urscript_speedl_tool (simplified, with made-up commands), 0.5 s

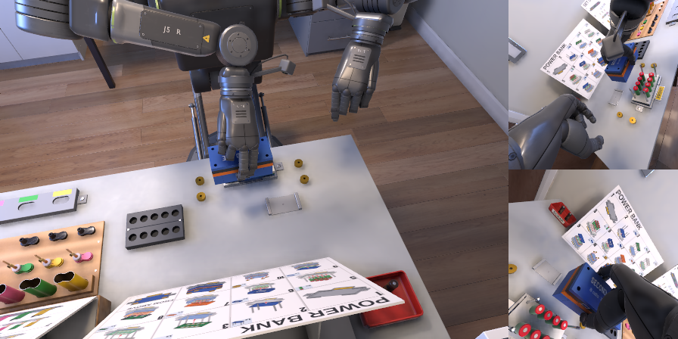R -46 531 400, -20 98 -5, 21 -1 -98, 52, tips 15 13 124, 24 81 125, 7 80 125, -10 43 56, -22 42 51. L 163 482 495, 0 100 0, 38 0 93, 15, tips 15 -26 124, 15 -68 125, 6 -43 74, -10 -40 66, -21 -39 59. Base. Camera 669, -3 82 58, 100 3 0

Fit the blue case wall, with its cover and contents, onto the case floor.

right: speedl(in_tool([0.040, -0.102, -0.008, 0.00, 0.00, 0.00]), a=5)
right: rq_move(156)
right: set_thumb([0.000, 0.000, 0.000])
right: set_index([0.000, 0.000, 0.000])
right: set_middle([0.000, 0.000, 0.000])
right: set_ring([0.000, 0.000, 0.000])
right: set_little([0.000, 0.000, 0.000])
left: speedl(in_tool([0.000, 0.000, 0.000, 0.00, 0.00, 0.00]), a=5)
left: rq_move(217)
left: set_thumb([0.000, 0.000, 0.000])
left: set_index([0.000, 0.000, 0.000])
left: set_middle([0.000, 0.000, 0.000])
left: set_ring([0.000, 0.000, 0.000])
left: set_little([0.000, 0.000, 0.000])
set_base([0.000, 0.000, 0.000])
